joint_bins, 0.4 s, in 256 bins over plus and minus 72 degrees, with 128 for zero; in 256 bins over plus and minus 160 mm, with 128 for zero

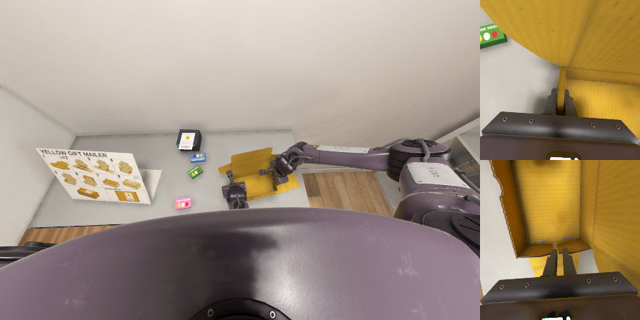R joints 54 44 -101 89 -43 -29 24, 410 -203 68, 15 2 -99, 97 19 15, 10. L joints -10 -7 -41 71 44 -34 11, 395 14 29, 53 9 -84, 17 -99 0, 11. Torso joints 910. Base. Camera 113 -5 842, 46 -3 -88, -7 -100 0

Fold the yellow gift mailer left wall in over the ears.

128 128 128 128 128 128 128 30 128 128 128 127 129 129 128 10 128 128 128 128
